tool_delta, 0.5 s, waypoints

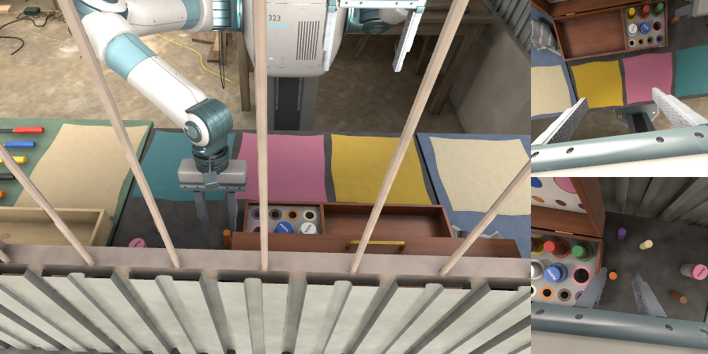R -107 690 433, -1 98 -21, -100 0 3, 50. L 186 410 629, 0 100 0, -100 0 3, 128. Base. Camera 784, -1 77 64, 100 1 0

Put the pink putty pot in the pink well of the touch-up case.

R519630504500500500503 L500500500500500500500 B500500500
